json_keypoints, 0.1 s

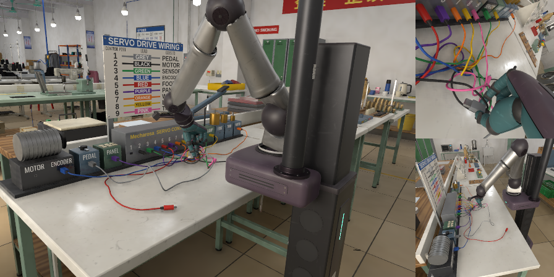R 386 28 72, -21 -7 -97, 33 -94 0, 3, tips 15 33 124, 16 58 125, 7 45 63, -10 42 56, -22 42 51. Base. Camera -340 811 403, 63 -74 -25, -75 -66 4
{"arm": {"points": [411.9, 36.7, 188.8, 382.4, 39.2, 71.9, 390.2, 17.1, 71.8], "thumb": [14.8, 33.2, 123.6], "index": [15.9, 58.4, 124.9], "middle": [6.7, 45.1, 62.7], "ring": [-9.9, 42.2, 56.3], "little": [-22.0, 42.1, 51.4]}, "base": [0.0, 0.0, 0.000]}

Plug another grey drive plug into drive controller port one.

{"arm": {"points": [401.0, 50.2, 188.9, 375.7, 45.8, 71.3, 386.9, 29.3, 71.2], "thumb": [16.9, 50.9, 117.5], "index": [19.0, 40.7, 117.9], "middle": [6.7, 45.0, 62.6], "ring": [-10.1, 42.3, 56.2], "little": [-21.7, 41.9, 51.6]}}
